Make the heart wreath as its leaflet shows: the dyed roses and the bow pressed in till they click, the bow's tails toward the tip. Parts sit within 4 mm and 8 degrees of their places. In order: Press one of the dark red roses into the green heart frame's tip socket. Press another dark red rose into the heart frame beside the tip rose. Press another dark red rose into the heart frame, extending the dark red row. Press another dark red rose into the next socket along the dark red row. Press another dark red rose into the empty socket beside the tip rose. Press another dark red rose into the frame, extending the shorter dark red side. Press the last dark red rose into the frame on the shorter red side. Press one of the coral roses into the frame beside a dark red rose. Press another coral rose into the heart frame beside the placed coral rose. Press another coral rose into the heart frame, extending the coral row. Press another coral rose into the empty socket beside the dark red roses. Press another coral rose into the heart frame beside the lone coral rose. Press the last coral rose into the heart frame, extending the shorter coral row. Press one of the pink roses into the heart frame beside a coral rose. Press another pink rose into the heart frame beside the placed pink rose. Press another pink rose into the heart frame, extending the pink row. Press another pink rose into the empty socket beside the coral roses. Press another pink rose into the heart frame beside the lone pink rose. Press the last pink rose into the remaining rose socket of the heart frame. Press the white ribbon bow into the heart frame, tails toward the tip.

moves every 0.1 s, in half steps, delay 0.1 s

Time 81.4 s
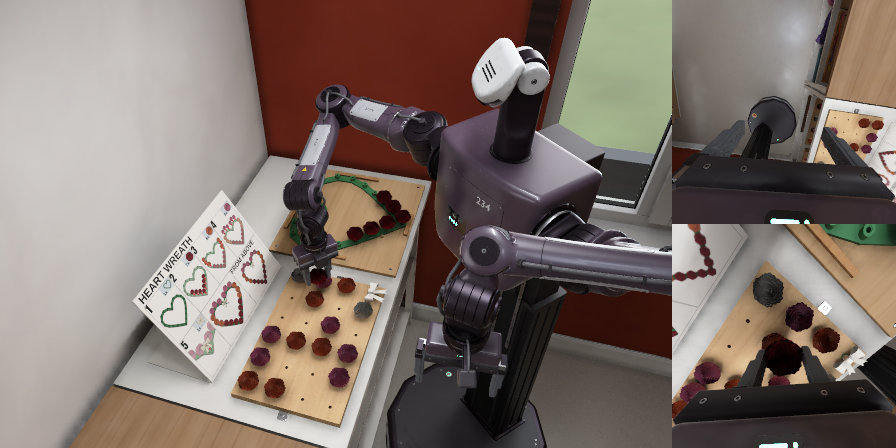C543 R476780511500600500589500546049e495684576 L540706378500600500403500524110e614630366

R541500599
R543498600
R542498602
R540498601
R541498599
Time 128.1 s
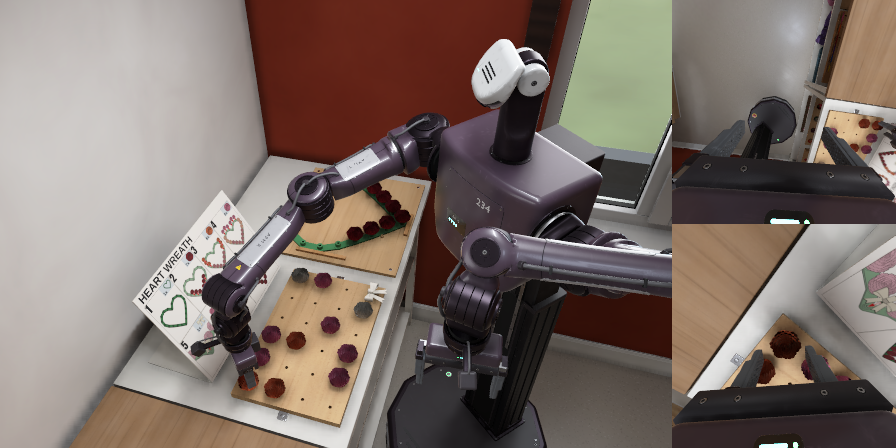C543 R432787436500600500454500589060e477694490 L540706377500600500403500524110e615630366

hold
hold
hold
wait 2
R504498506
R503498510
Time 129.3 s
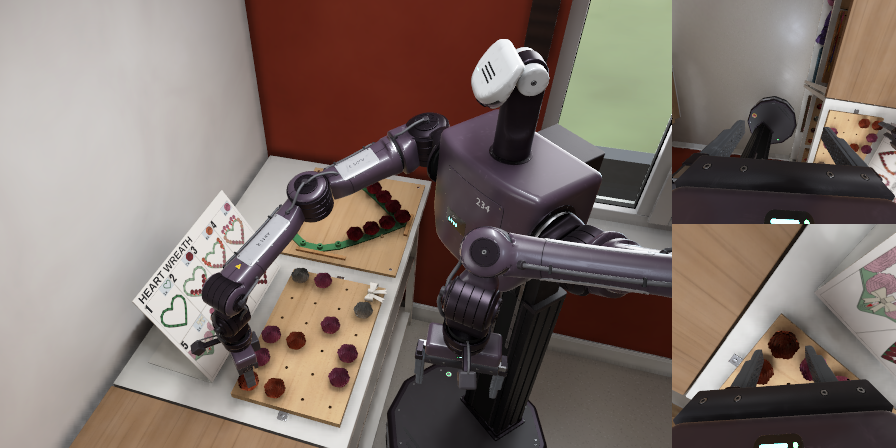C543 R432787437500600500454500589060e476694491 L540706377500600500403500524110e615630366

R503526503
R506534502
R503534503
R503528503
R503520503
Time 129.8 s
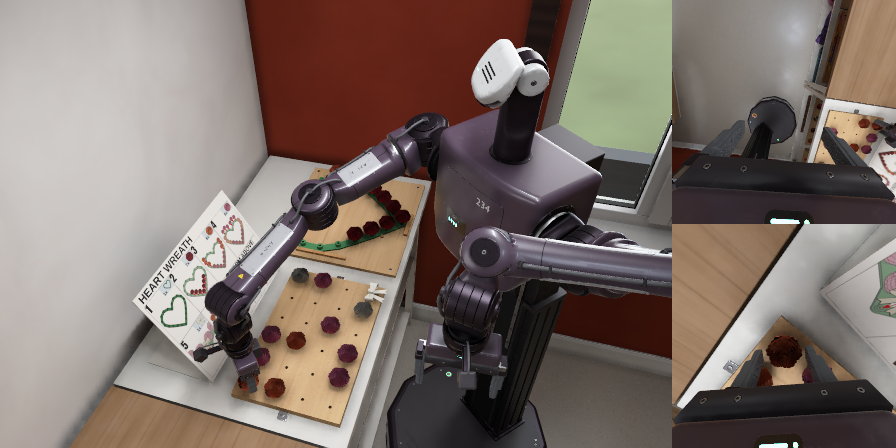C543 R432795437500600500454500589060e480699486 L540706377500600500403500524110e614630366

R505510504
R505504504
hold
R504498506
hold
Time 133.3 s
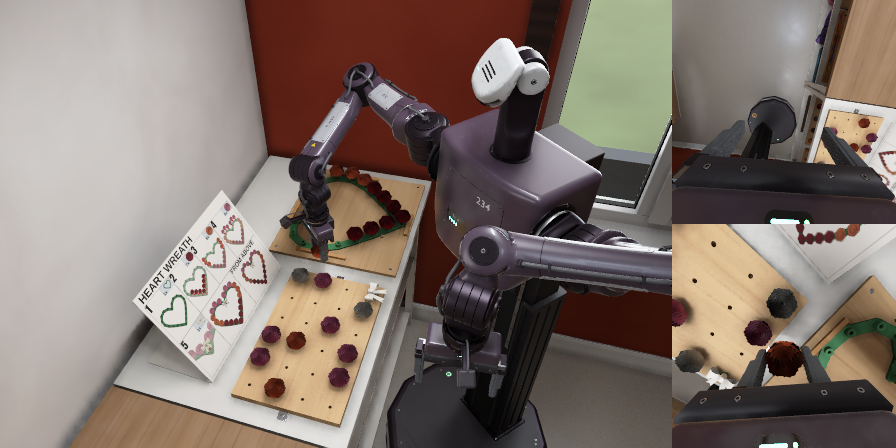C543 R477780535500600500454500589049e517676589 L540706378500600500403500524110e614630366

R544500592
R537500576
R528500556
R517498532e535496505
R509498516e518502503
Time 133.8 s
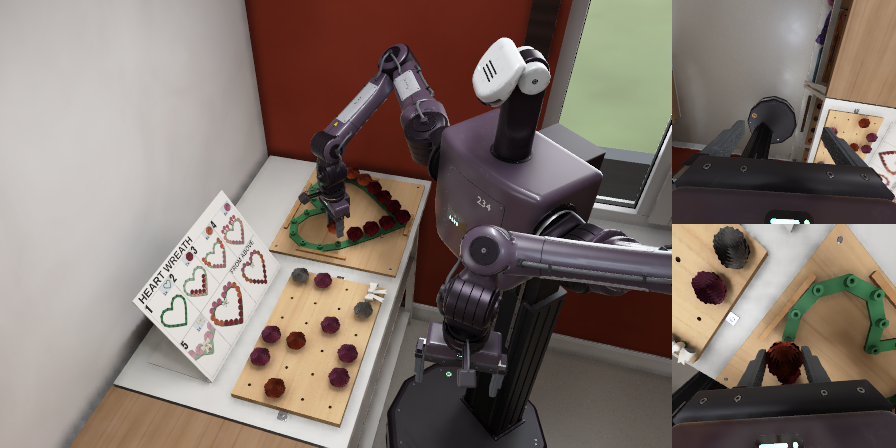C543 R486781556500600500454500589049e535670593 L540706378500600500403500524110e614630366

R504498506
R503500503
hold
hold
hold
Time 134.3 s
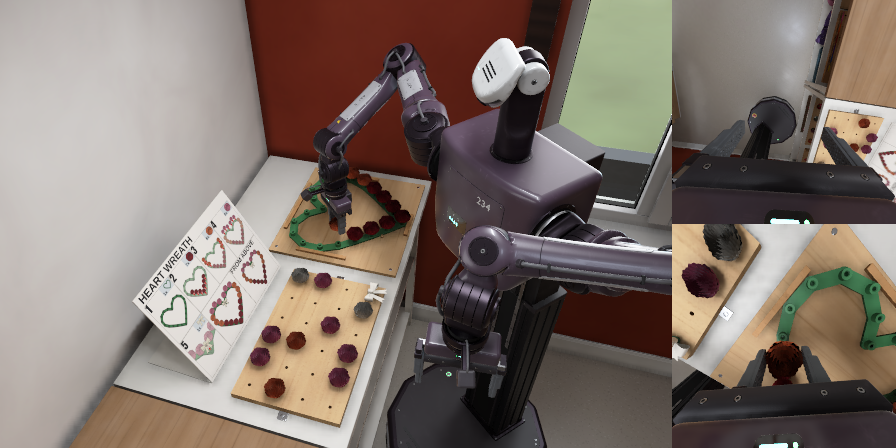C543 R487781558500600500454500589049e536670594 L540706378500600500403500524110e614630366

hold
R503498499
R502498494
hold
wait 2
R501514498
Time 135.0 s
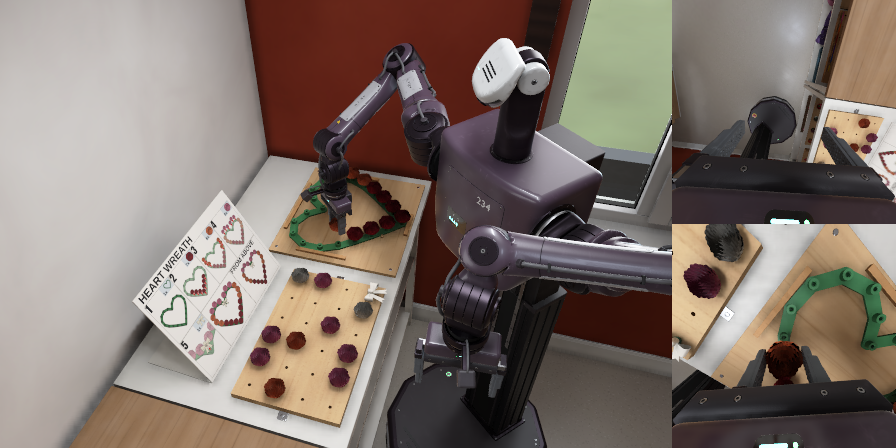C543 R487781557500600500454500589049e536670594 L540706377500600500403500524110e614630366

R499528497
R501538498
R501542498
R503536499
R502524501
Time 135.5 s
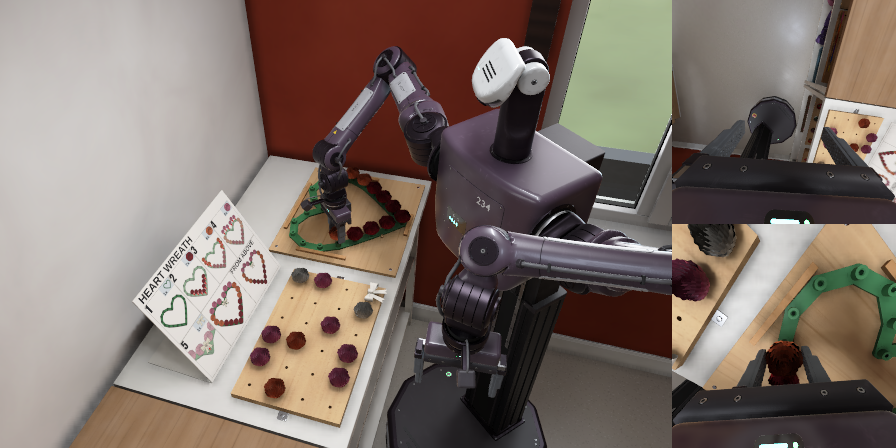C543 R486791556501600500454500589049e528672592 L539706378500600500403500524110e614630366

R504520501
R503520499
R503520499
R503516499
R503514499
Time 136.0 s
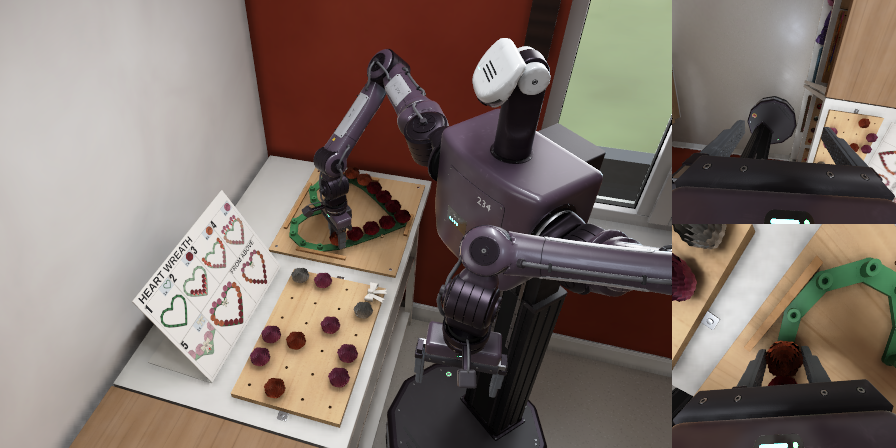C543 R486795557500600501454499589049e525673592 L540706377500600500403500524110e614630366

hold
hold
R503506499498498499510
R503500499498498499511
R503498499
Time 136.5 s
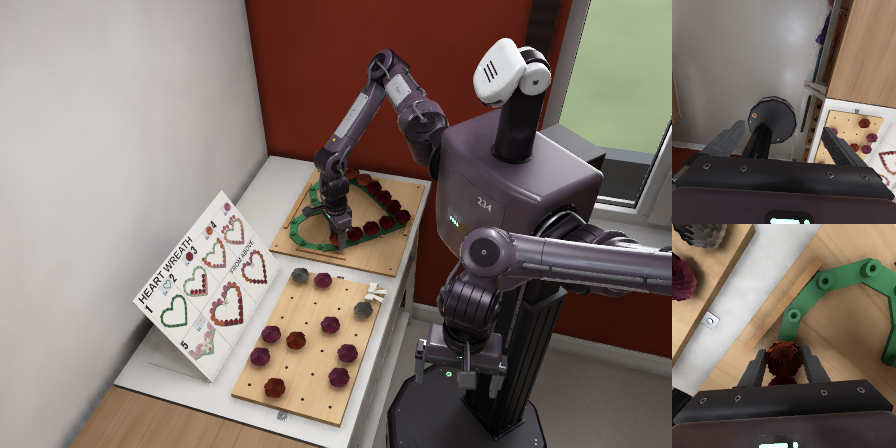C543 R486795557500600501454499589049e525673592 L540706377500600500403500524110e614630366

hold
hold
hold
hold
hold
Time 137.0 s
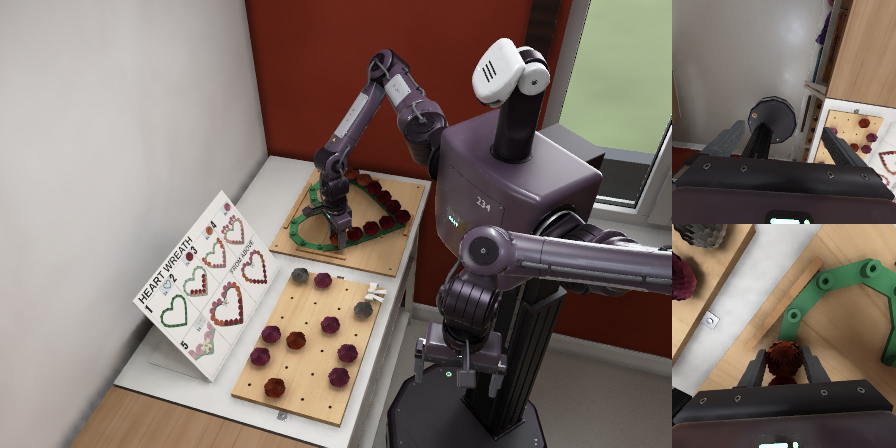C543 R486795556500600501453499588058e525672592 L540706378500600500403500524110e614630366

hold
R502496501
R503484499e518502505
R501468496
R498444489
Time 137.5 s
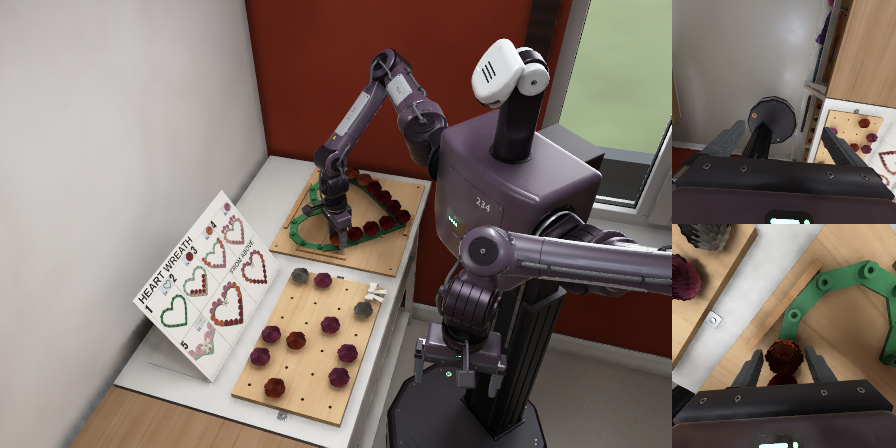C543 R486791556500600500453500588060e529672593 L540706378500600500403500524110e614630366

R495432474500502500500
R486450441500506500500
R476476412500510500500
R469492398500512500500
R469498396500512500500
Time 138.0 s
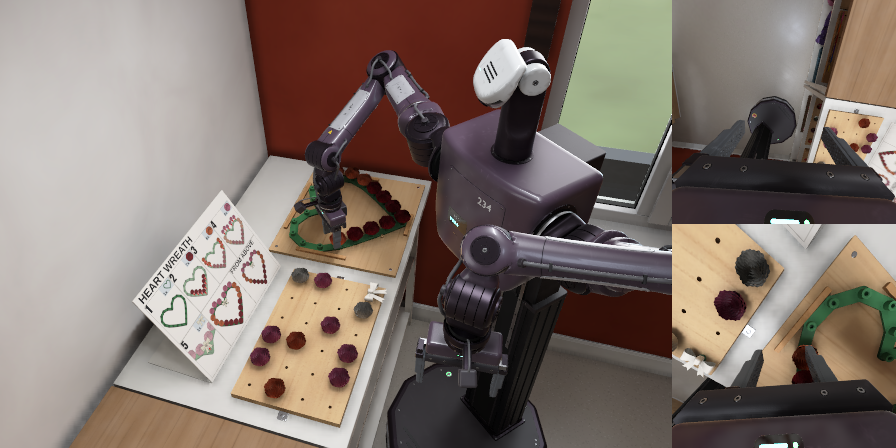C543 R481781538500600500459500591060e519675590 L540706377500600500403500524110e614630366

R473500397500512500500
R473500397500514500500
R473498397500514500500e402526432
R473498397500512500500e408518426
R471500397500512500500
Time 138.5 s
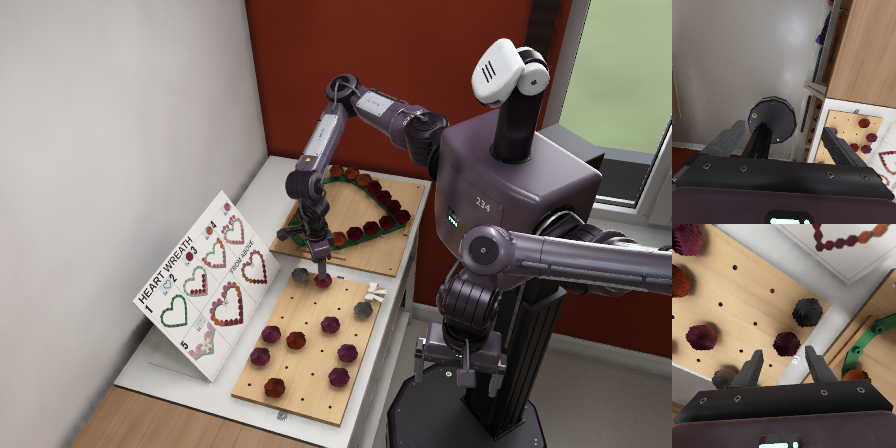C543 R472781510500600500471500596060e493683574 L540706378500600500403500524110e614630366

R471502397500512500500
R473500397499512502500
R472500399499514502500
R472502399500514500500
R472504399500512500500
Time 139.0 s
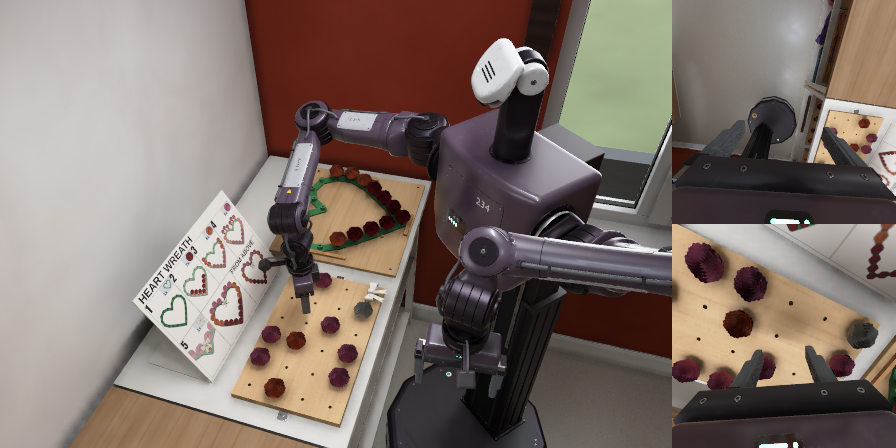C543 R464782481500600501484500599060e476688549 L540706377500600500403500524110e614630366

R473504397499512502500e467508395
R472506399499512502500
R472506399497512501500
R472508401498512499500
R472510401500512500500
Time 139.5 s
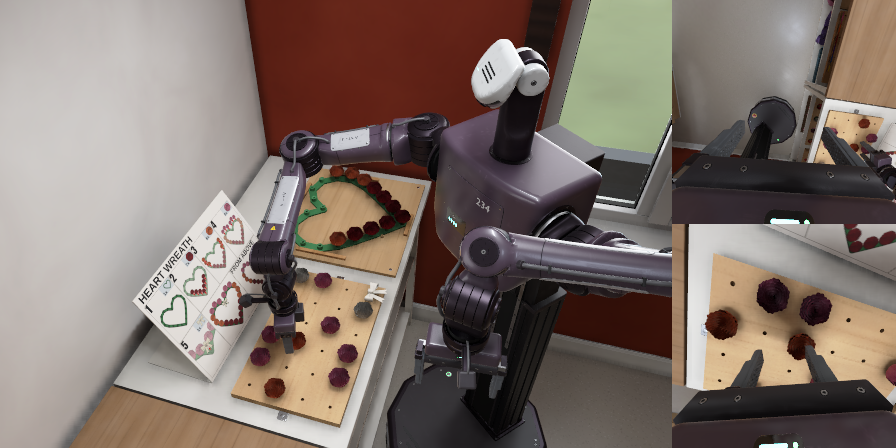C543 R455784452501600500495500600060e470691520 L540706377500600500403500524110e614630366

R475512404499512502500
R477510420499510502500
R482506442499508502500
R490504464
R496502483499502502500
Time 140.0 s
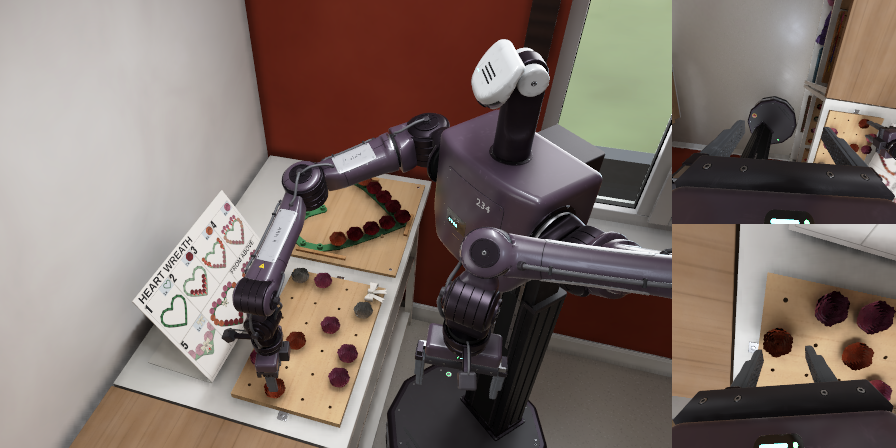C543 R450787432500600500504500600060e474693497 L540706377500600500403500524110e615630366

R498500495
R498498499
hold
hold
hold
hold
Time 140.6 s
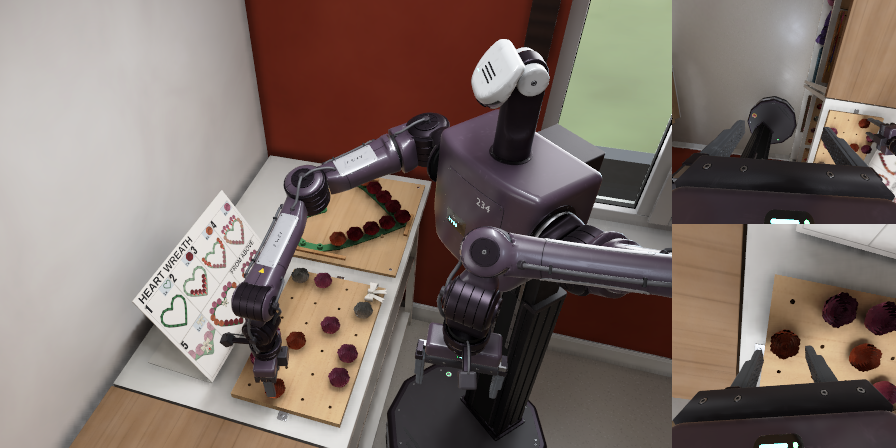C543 R449787431500600500504500600060e474693496 L540706377500600500403500524110e614630366

hold
R500498506
hold
hold
hold
R503512503
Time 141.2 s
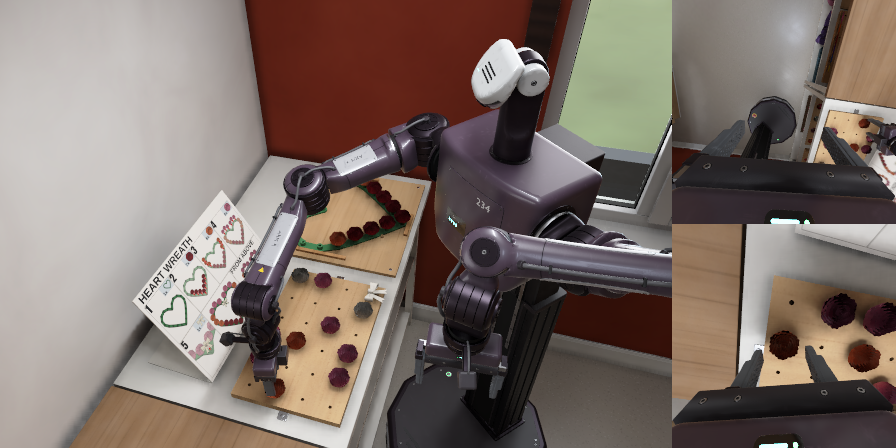C543 R449787431500600500504500600060e474693496 L540706377500600500403500524110e614630366

R503526503
R501536503
R500538504
R503530503
R501520503
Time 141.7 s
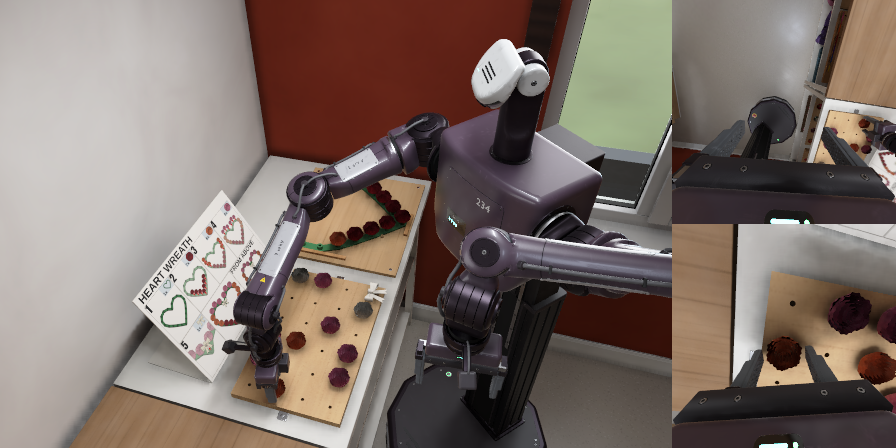C543 R449796431500600500504500600060e476698494 L540706377500600500403500524110e614630366

R500512504
R501504503
R501500503
hold
R503498503500500500475
hold
R501498503
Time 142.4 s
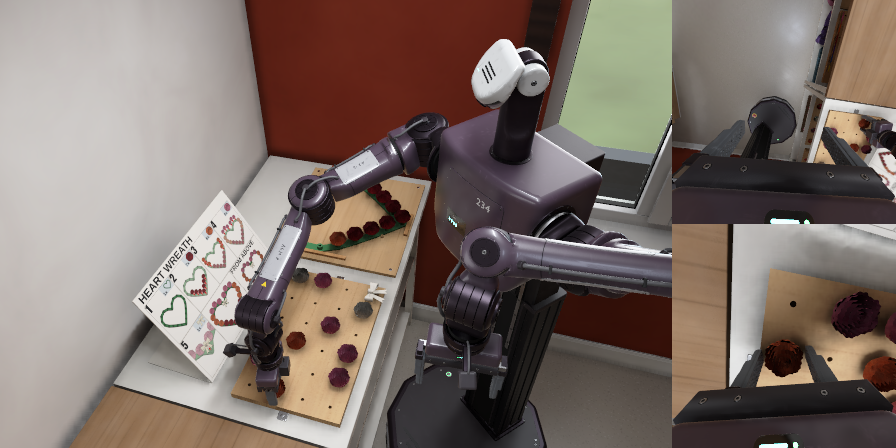C543 R449798432500600500504500600060e477699493 L540706377500600500403500524110e614630366

hold
hold
hold
R501496503
R501484503
R503468503
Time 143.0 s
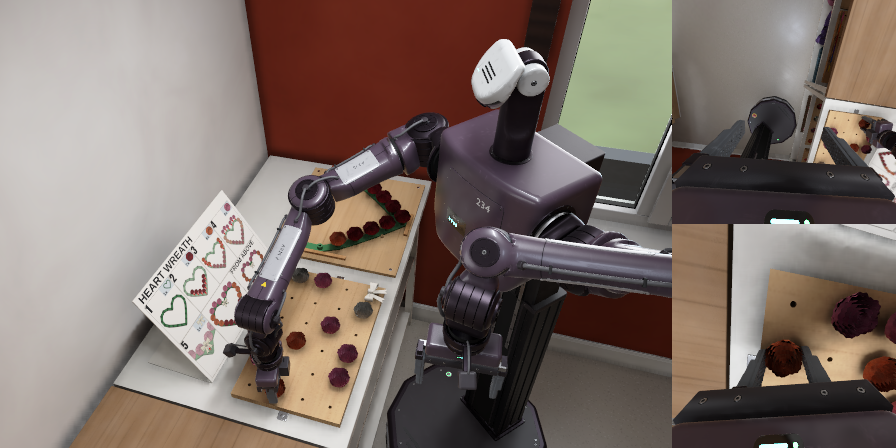C543 R449797432500600500504500600049e476698494 L540706377500600500403500524110e614630366

R503442508
R504422519
R509432549e476454557
R517458584e476458589
R521480602e484478603
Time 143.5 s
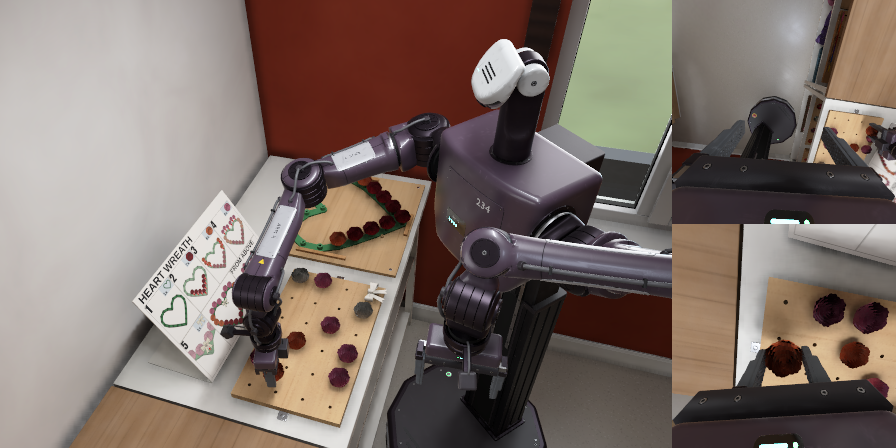C543 R450782439499600500504500600049e470688509 L540706377500600501403500524110e615630366

R521492607e493494600
R521498607e501494597
R522500605
R522500603
R522500605
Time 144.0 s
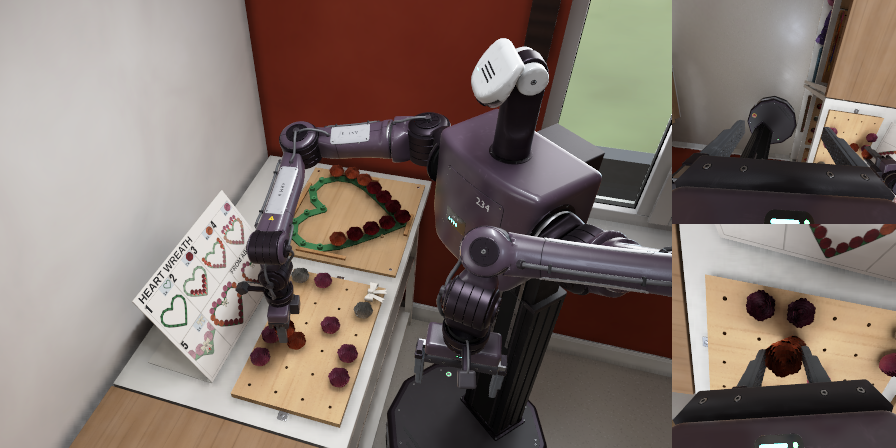C543 R456780467500600500504500600049e472686538 L540706377500600500403500524110e614630366

R522500605
R522500603
R521500602
R521498602
R521498602
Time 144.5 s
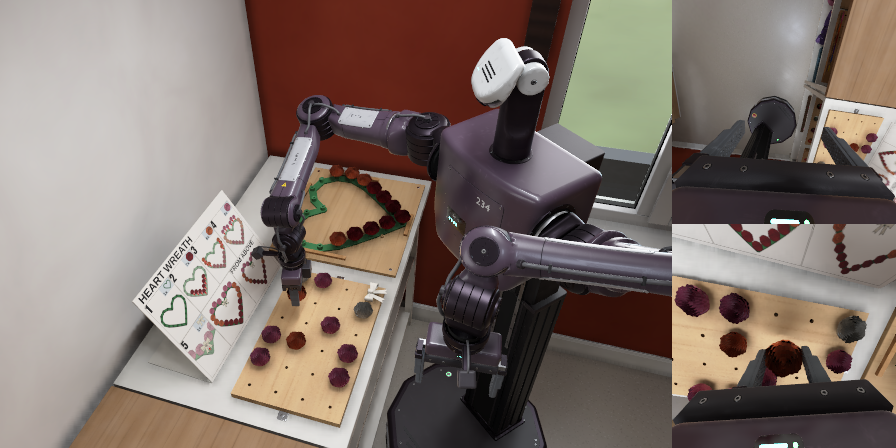C543 R461780496500600500504500600049e484684564 L540706377500600500403500524110e614630366

R521500602
R522500603
R522500603
R521500602
R521500602
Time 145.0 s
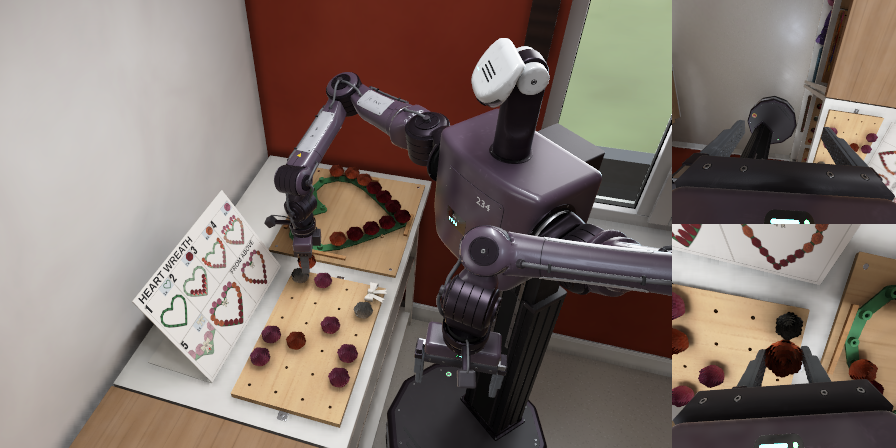C543 R467780525500600500504500600049e505679583 L540706378500600500403500524110e614630366

R521498600
R523500597
R518500580
R514498559e540494513
R509498538e527500508
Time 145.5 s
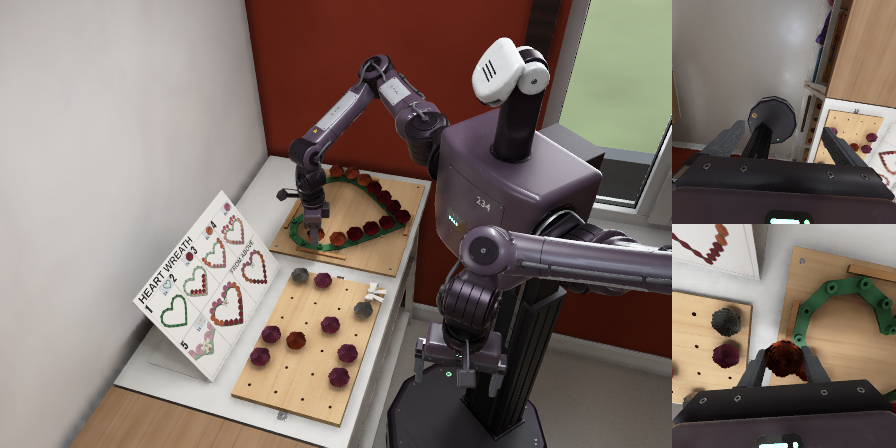C543 R472781551500600500504500600049e523675591 L540706378500600500403500524110e614630366

R505498519
R503498510
hold
hold
hold
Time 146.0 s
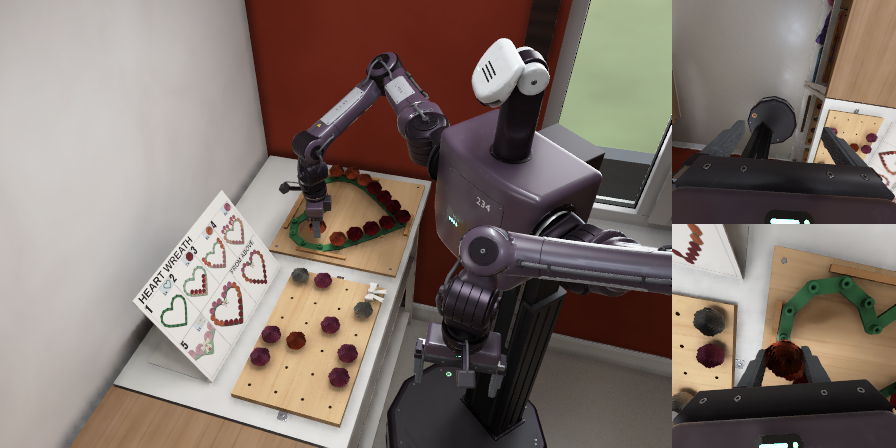C543 R472781555500600500504500600049e525675592 L540706378500600500403500524110e614630366

hold
hold
R503500497
R504500495
R503498497
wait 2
R502514501
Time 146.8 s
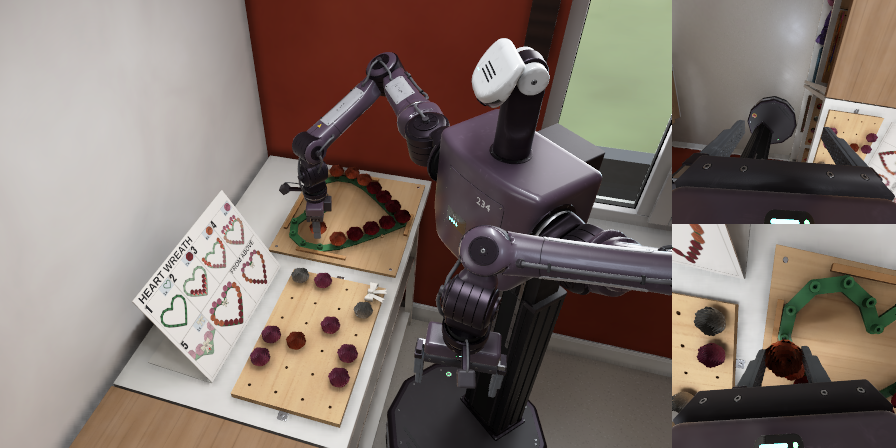C543 R472781554500600500504500600049e525675592 L540706378500600500403500524110e614630366

R502530501
R504542501
R502544501
R502536501
R503526499
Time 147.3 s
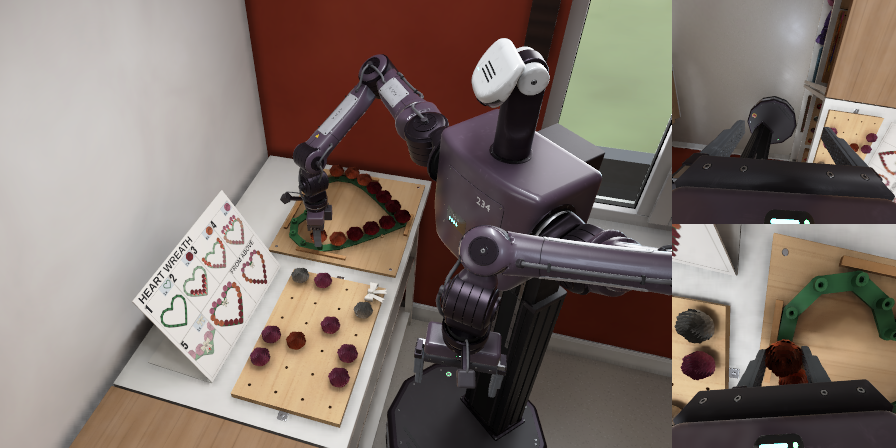C543 R472791555500600500504500600049e519676590 L539706378500600500403500524110e614630366

R503520499
R504518501
R503520499
R503518499
R503520499
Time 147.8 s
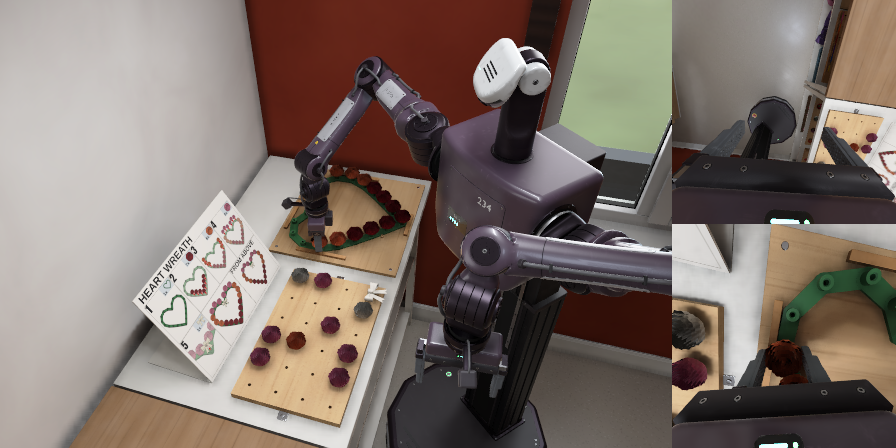C543 R472795555500600500504500600049e516676589 L540706377500600500403500524110e614630366

hold
hold
hold
R502508501498500499510
R502500501498500499511
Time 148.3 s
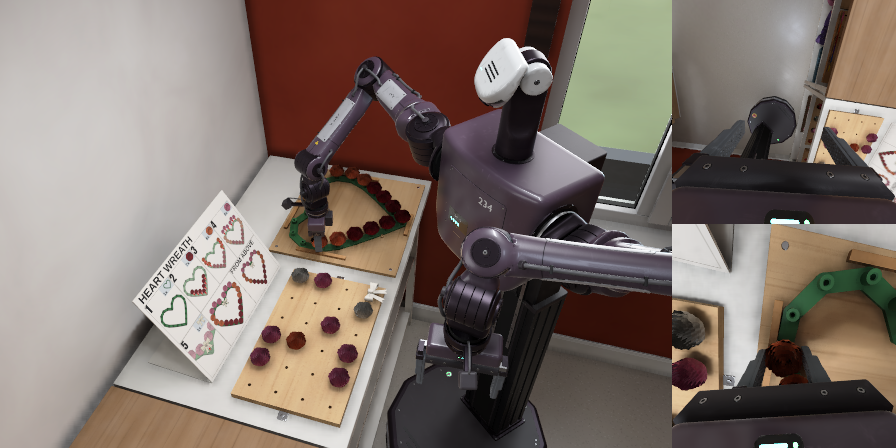C543 R472795555500600500504500600049e516676589 L540706377500600500403500524110e614630366

R503498499
hold
hold
R504494500
R502484501
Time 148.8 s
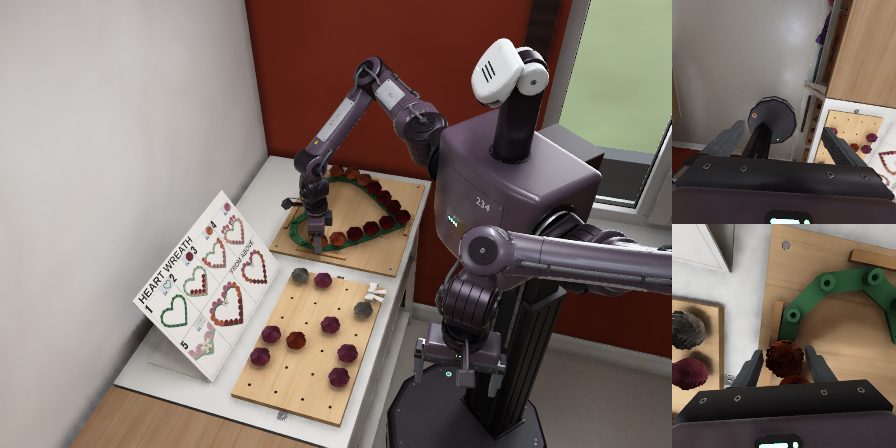C543 R473795554500600500504500600060e517676589 L540706378500600500403500524110e614630366

R501468498
R501446492e524500509
R500432478
R496448445
R491474413
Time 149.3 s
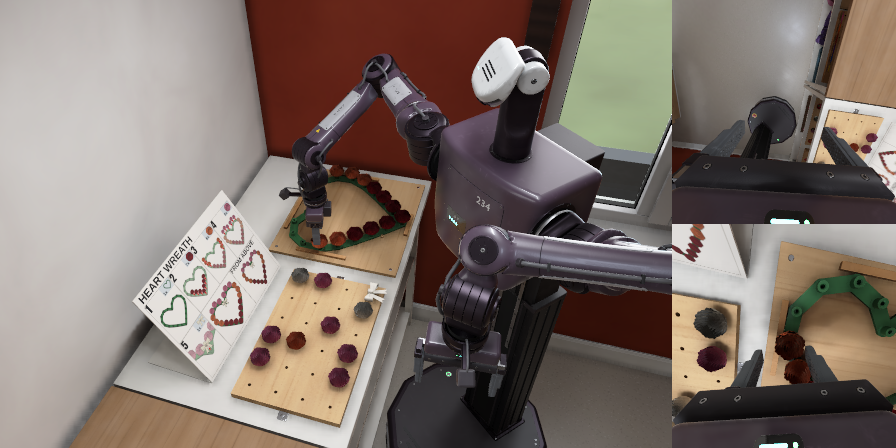C543 R472782549500600499504501600060e521676591 L540706378500600500403500524110e614630366

R486492398
R486498396
R488500397
R490500398
R489500399
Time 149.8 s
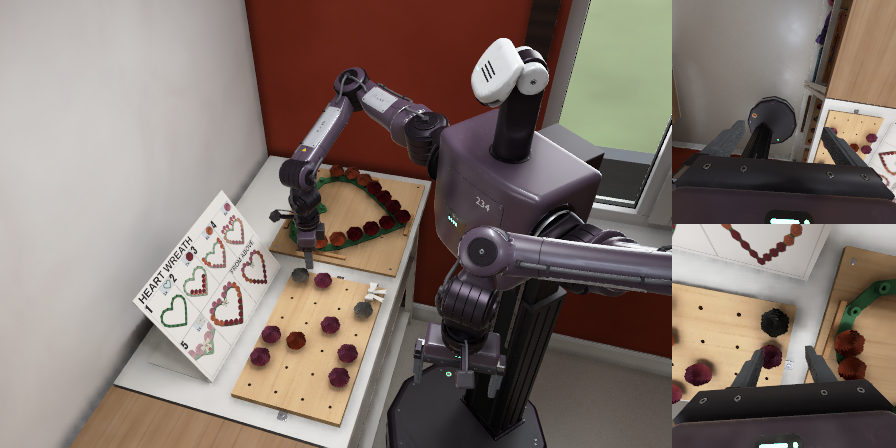C543 R467781520500600500504500600060e499681579 L539706377500600500403500524110e614630366

R488500399
R488504397e425516417
R488506397e431510413
R488506399e441514413
R489508401e450518408
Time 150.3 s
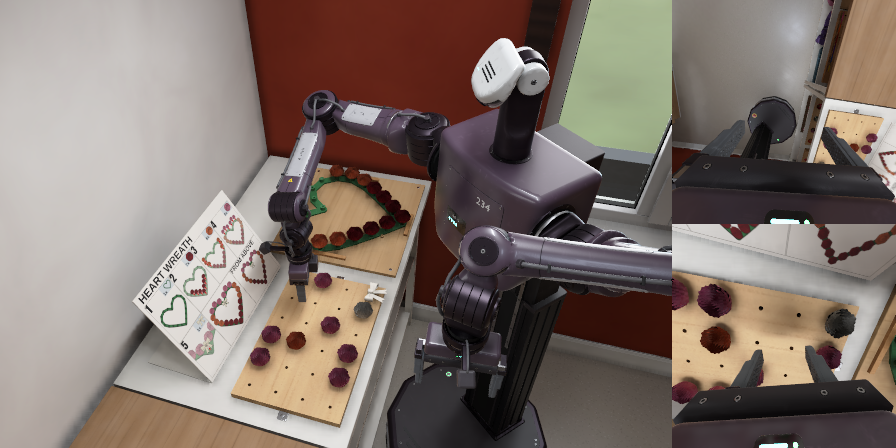C543 R463783491500600500504500600060e480685557 L540706377500600500403500524110e614630366

R489512401500500500500
R489514406
R491514424
R494510444
R498506467
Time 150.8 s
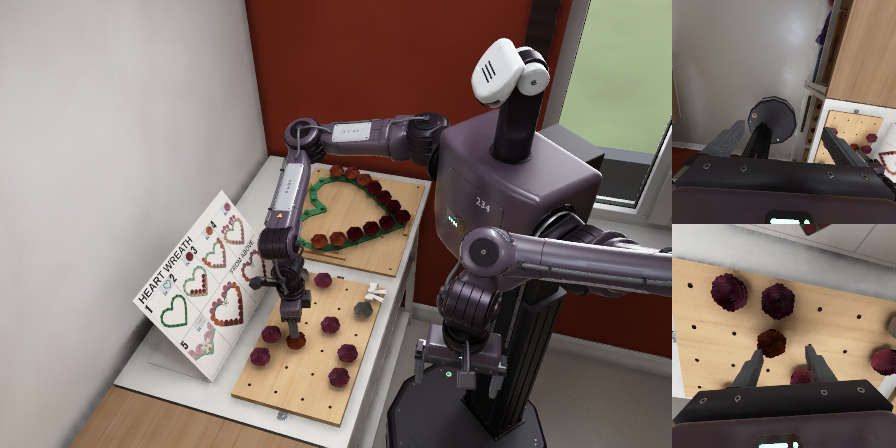C543 R460787468500600500505500600060e472690536 L540706377500600500403500524110e614630366

R500502483
R498500493
hold
R502500501
R502500501
hold
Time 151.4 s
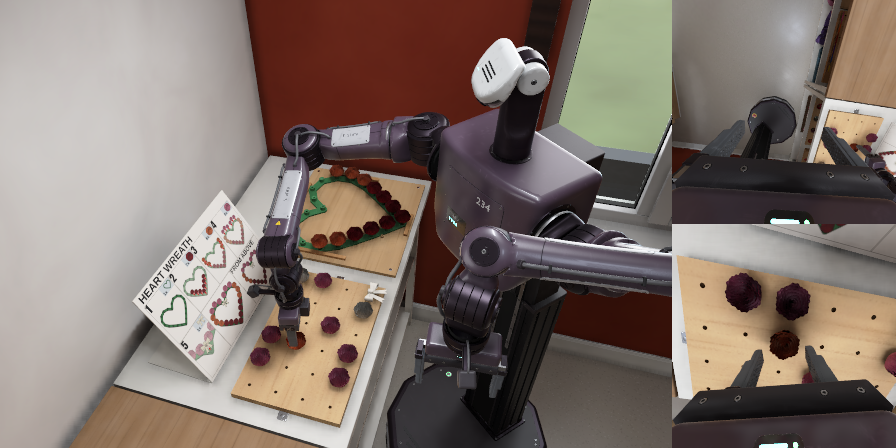C543 R460787465500600500504500600060e471690533 L540706377500600500403500524110e614630366

hold
hold
hold
R501498503
R500498504
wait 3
R502512501
R502526501
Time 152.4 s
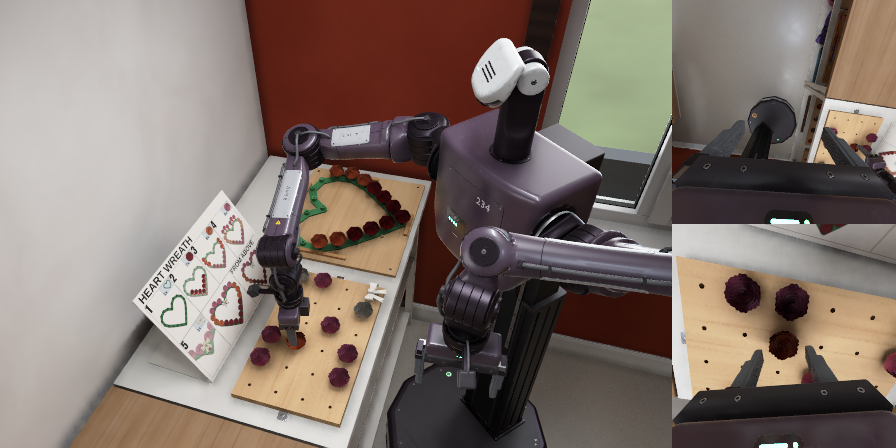C543 R459787466500600500504500600060e471691533 L540706377500600500403500524110e614630366

R501536503
R501538503
R502530501
R502522501
R502512501
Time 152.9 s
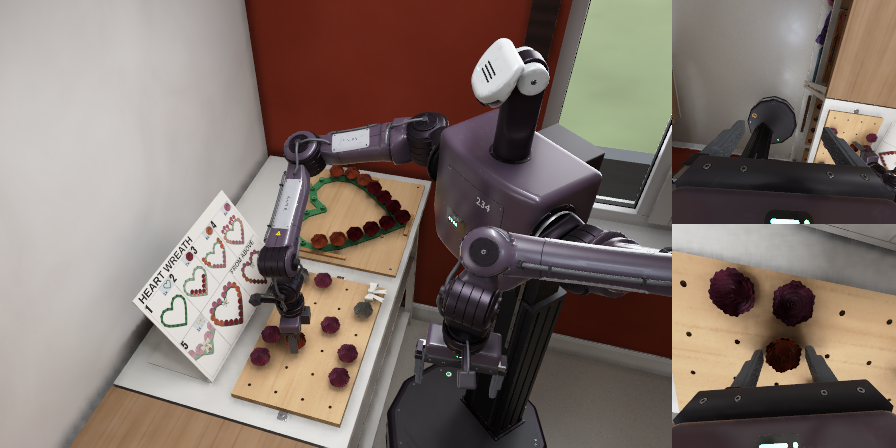C543 R459797466500600500504500600060e472695531 L540706377500600500403500524110e614630366

hold
R502500501
R501500503500500500475
hold
R502498501
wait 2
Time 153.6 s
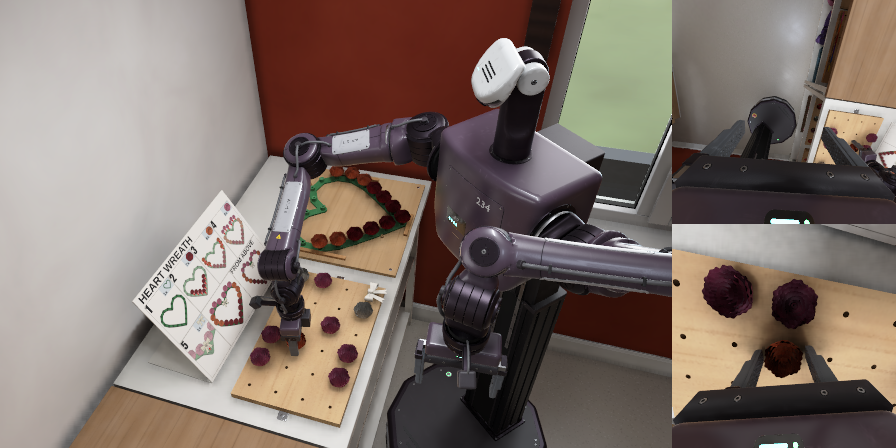C543 R460798466500600500504500600058e472695531 L540706377500600500403500524110e614630366

hold
R502496501
R502484501
R501466503
R501440509
